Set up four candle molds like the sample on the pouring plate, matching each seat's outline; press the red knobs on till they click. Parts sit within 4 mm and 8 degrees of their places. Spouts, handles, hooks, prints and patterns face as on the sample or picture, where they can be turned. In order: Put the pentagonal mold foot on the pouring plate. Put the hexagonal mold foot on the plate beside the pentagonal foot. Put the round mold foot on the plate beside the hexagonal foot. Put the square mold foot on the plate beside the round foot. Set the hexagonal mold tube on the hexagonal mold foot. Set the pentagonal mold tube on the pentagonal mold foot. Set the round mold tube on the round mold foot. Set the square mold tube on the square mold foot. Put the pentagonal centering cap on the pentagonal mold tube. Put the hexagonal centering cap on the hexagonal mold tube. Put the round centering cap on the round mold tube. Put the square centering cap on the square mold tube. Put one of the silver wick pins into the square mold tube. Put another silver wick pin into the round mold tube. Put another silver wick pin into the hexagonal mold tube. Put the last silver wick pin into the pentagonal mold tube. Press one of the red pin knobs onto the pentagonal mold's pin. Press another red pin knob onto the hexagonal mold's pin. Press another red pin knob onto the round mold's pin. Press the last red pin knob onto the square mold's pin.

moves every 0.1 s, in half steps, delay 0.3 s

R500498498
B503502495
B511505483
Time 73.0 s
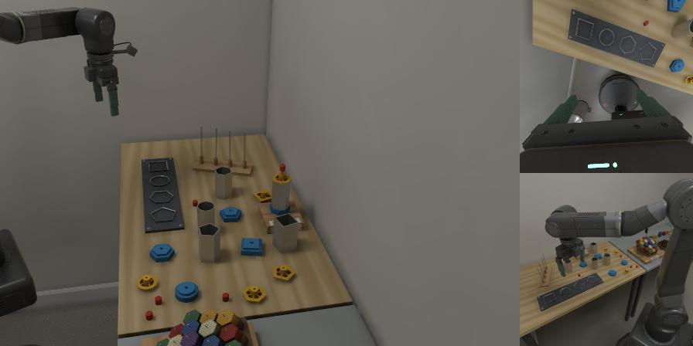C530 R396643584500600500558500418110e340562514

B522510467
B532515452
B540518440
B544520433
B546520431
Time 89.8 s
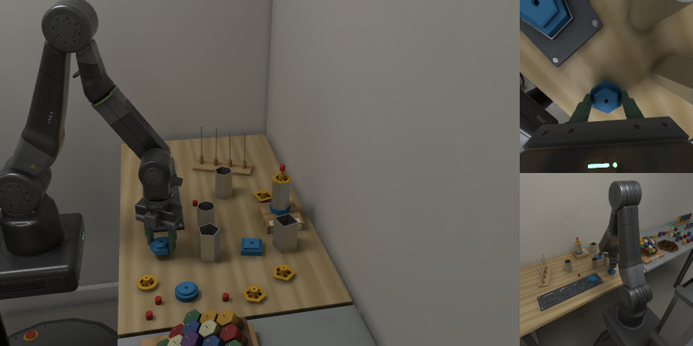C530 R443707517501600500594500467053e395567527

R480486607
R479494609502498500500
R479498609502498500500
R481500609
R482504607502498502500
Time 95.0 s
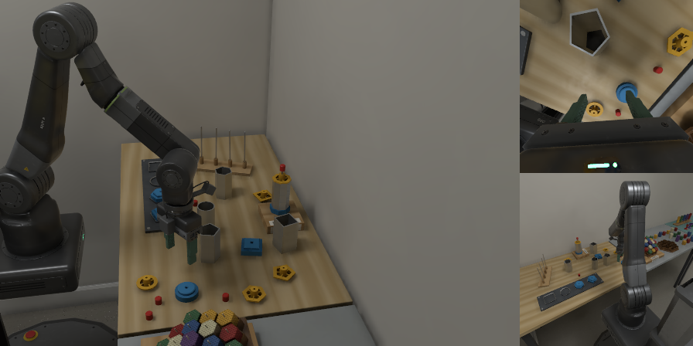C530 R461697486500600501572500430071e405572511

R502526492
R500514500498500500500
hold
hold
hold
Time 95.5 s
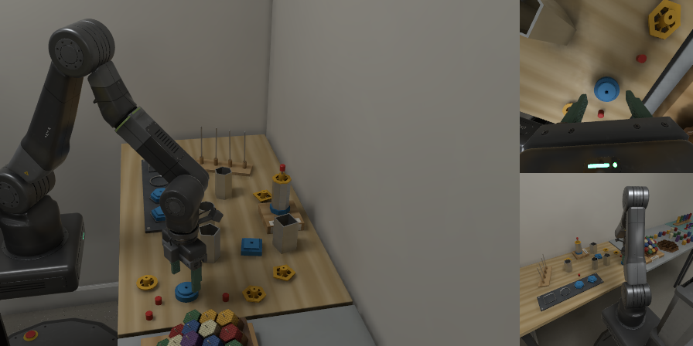C530 R464706477500600501568501427071e413576506

R498508502
R500522502
R500530502
R500532500498500500479
R498524500
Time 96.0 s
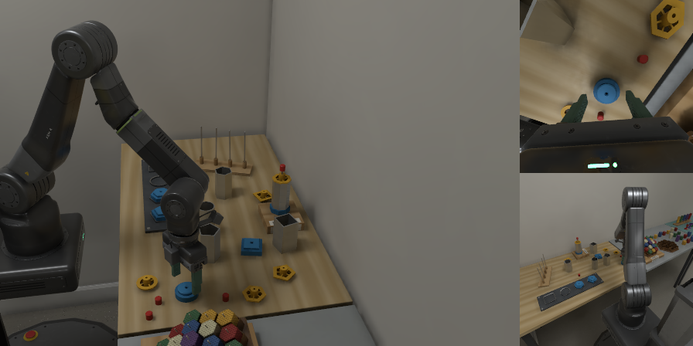C530 R464708477500600501568500427071e415578506

R498512502
R498504502
hold
R498502500500500500494
hold
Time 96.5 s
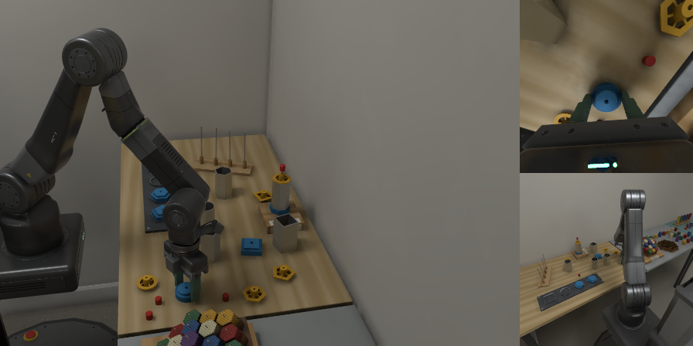C530 R465714477500600500568500427053e418580505

hold
R498500502500500500507
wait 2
R498498502
R496486504
R493470512
R488458535
R480456563
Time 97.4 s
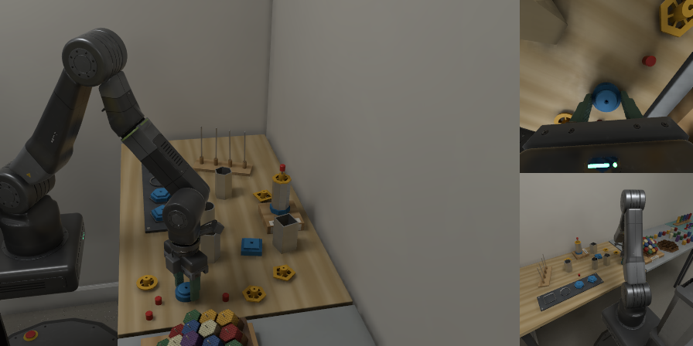C530 R465713477500600500568500427052e418580506

R473462589
R468470602
R466478606
R466484606
R465488608
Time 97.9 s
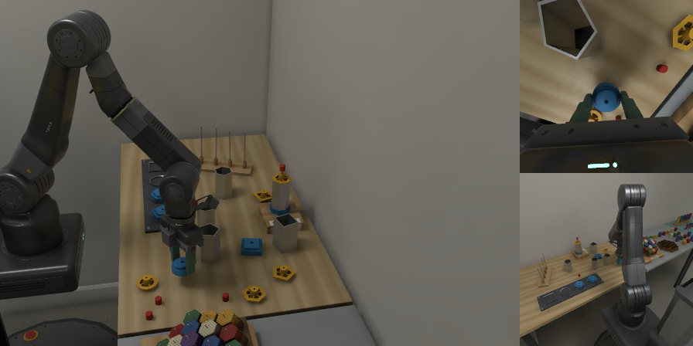C530 R459703495500600499568499427052e406572516

R465490608
R465492608
R467492608
R467494610
R465494610
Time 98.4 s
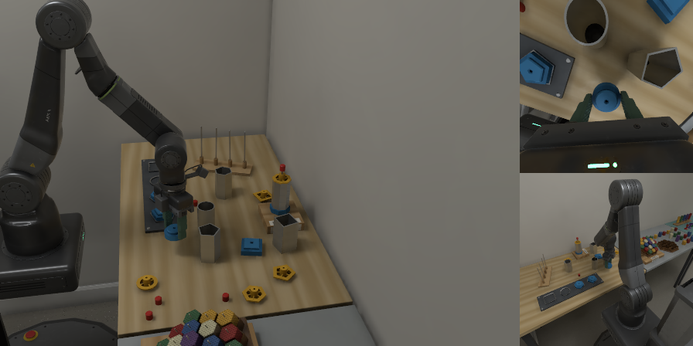C530 R450700523500600499568499427052e395567529

R465494608
R467494608
R467496608
R467496610
R467496610
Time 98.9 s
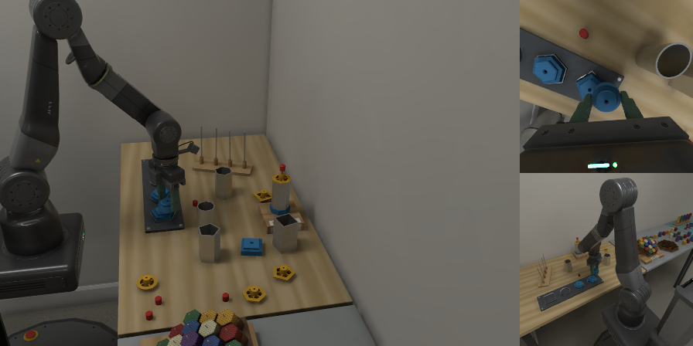C530 R441699552500600499568499427052e388566539

R467498608
R467502608
R468506606
R470512598
R475518585
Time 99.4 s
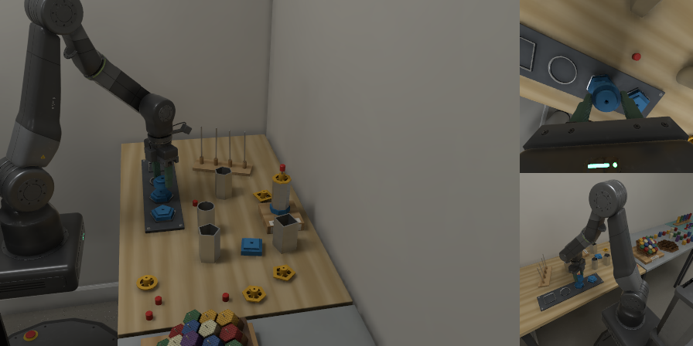C530 R432698581500600499568499427052e383568551

R482526561
R490528535
R497522514
R500514502
hold
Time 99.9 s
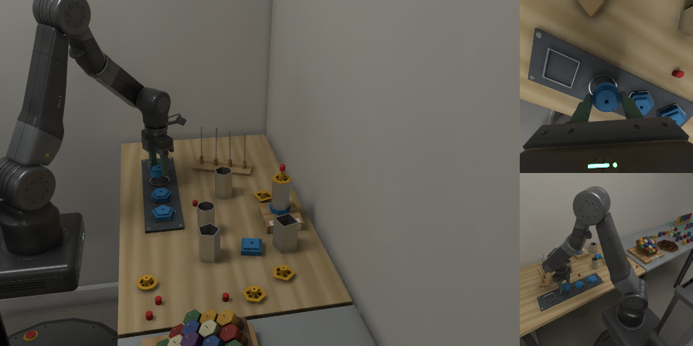C530 R427704600500600499568499427052e384572563

R500502498
hold
hold
R498500498
R498506498
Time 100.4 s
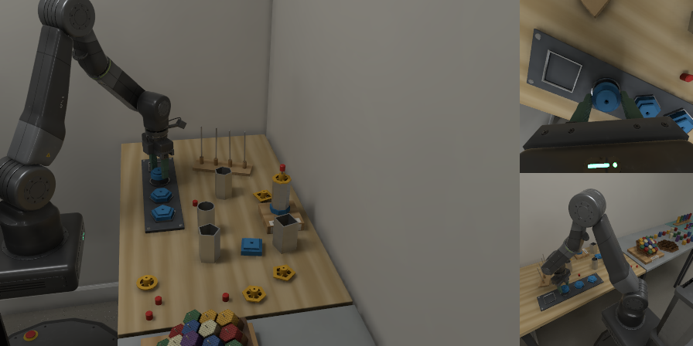C530 R427706601500600500568500427052e385573565

R498512498
R500518498
R500518498
R500514498
R498508498500500500513
hold
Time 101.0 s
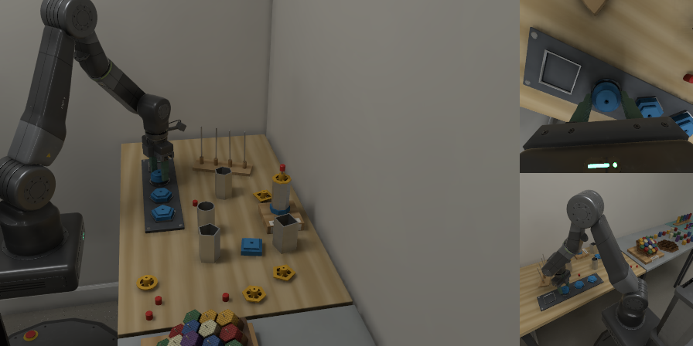C530 R427709601500600500568500427052e386575567

hold
hold
hold
R500498498
hold
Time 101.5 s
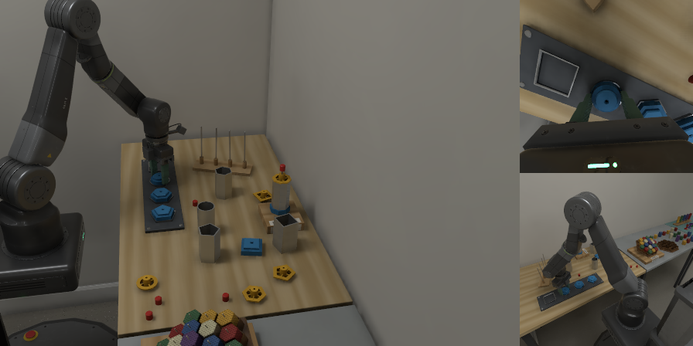C530 R426711601500600499568500427063e387576568

hold
R500498498500500500506
R500488498
R498476498
R502462494
R509454487500502500500
R528452470500508500500
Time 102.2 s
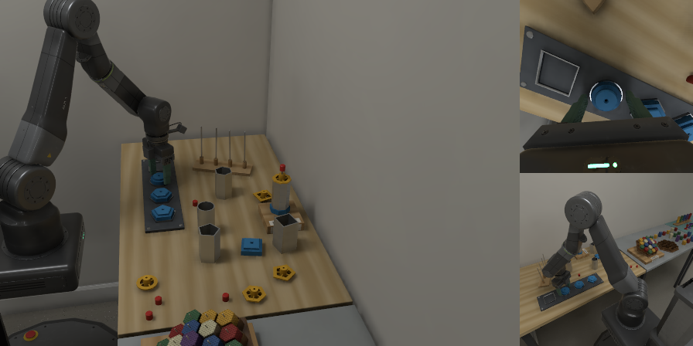C530 R427709601500600499568500427071e386574567

R547454447500514500500
R562460432500520500500
R569466424500522500500
R573472422500520500500
R573474420500520498500
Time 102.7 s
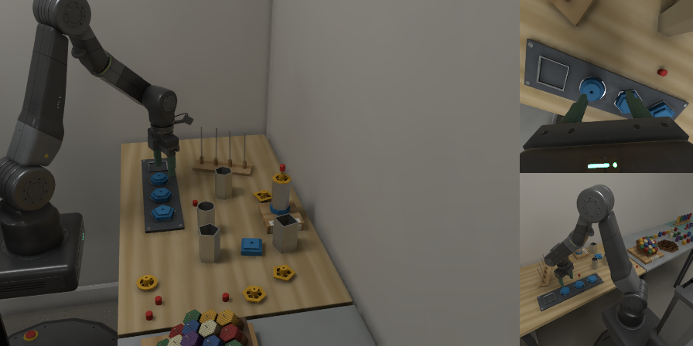C530 R436697591500600500561500421071e386570555

R573476420498522498500
R573478420498522500500
R573480420500522500500
R573480420500522498500
R573480420498522498500
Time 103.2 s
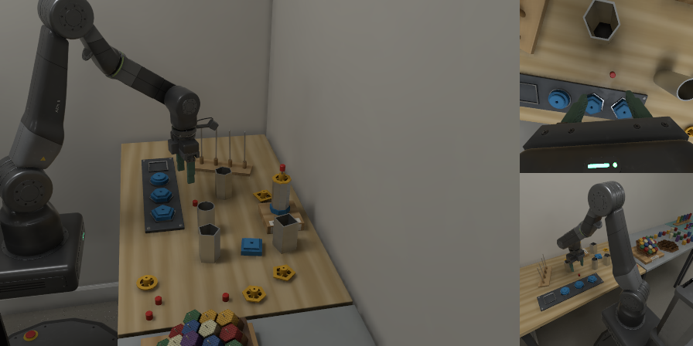C530 R456690570499600500544500410071e393569546

R573482420498522498500
R573486420500522500500
R573490420500522500500
R575498420498522498500
R575504420498522498500
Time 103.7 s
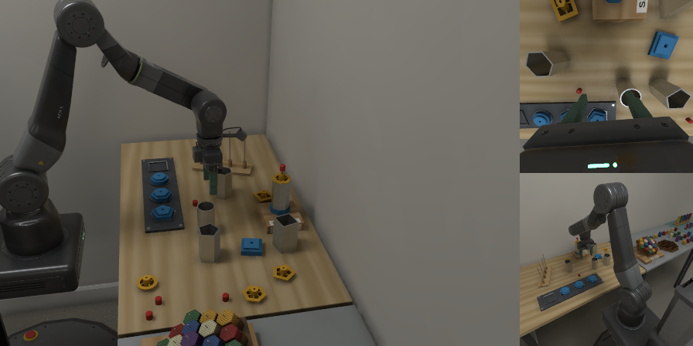C530 R476686549500600500525500403071e403571538

R569514424500520500500
R562526430500518500500
R551542443500516498500
R541556456500512498500
R526562471498508498500
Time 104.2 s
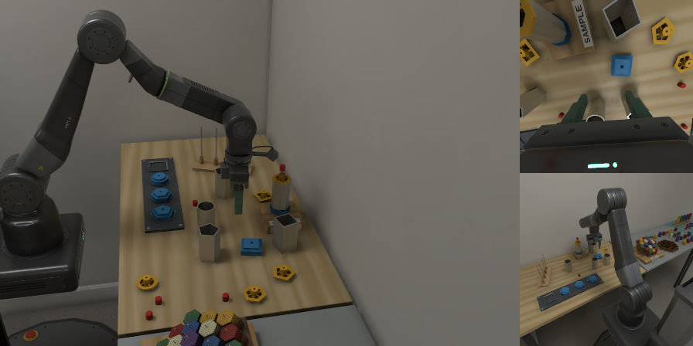C530 R495688528499600500506500400071e418579531

R513562485
R504550494500502498500
R500532498
R498514500
hold
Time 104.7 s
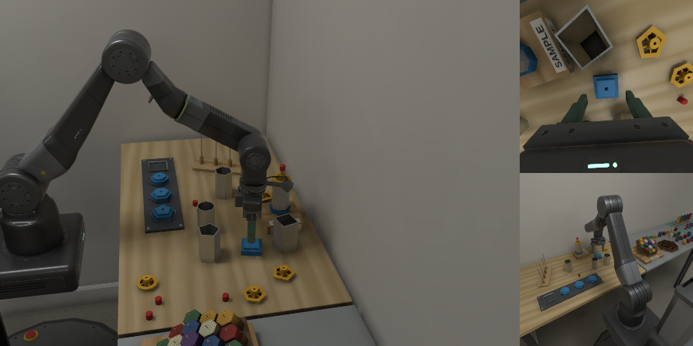C530 R502704521500600500499500400071e429588529

R498500502
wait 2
R498508500
R500522502500500502500
R500532502
R500532502500500500480
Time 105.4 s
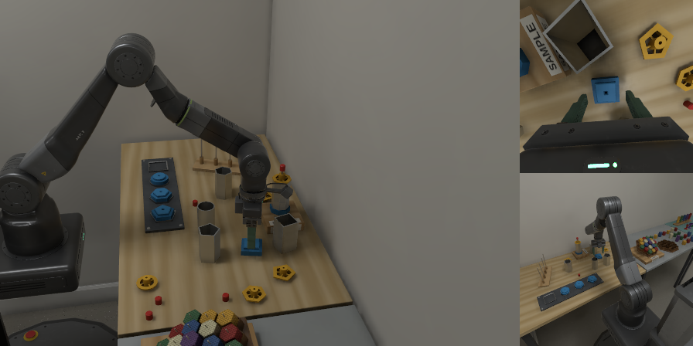C530 R502706521501600500499500400071e431589529

R498524500
R498512500
R498504500
hold
hold
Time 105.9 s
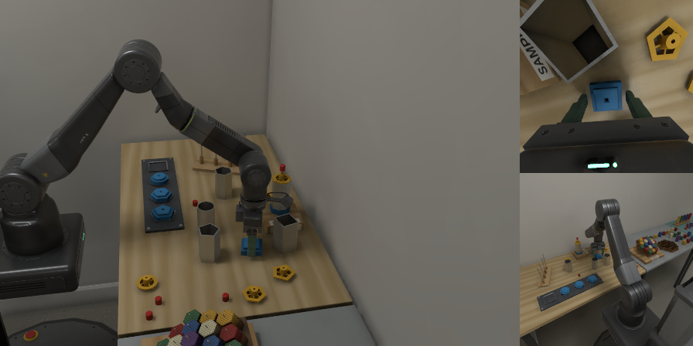C530 R502714522500600500499500400071e434593530

hold
R498498500500500500495
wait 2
R498496500
R498482500
R496464502
R492438508
R487420515
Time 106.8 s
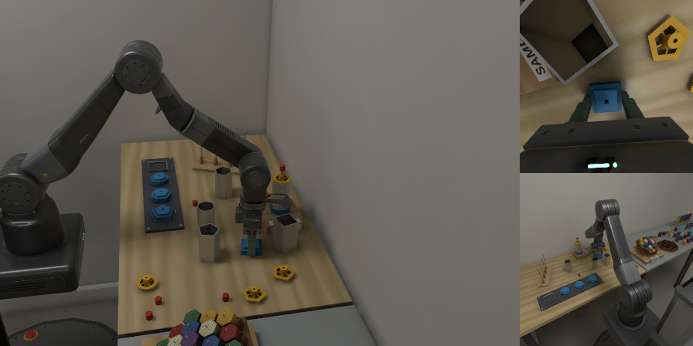C530 R502714522500600500499500400054e434592530

R478414527500498500500
R470422538500496500500
R459434550
R452446559500496500500
R444462571500494500500
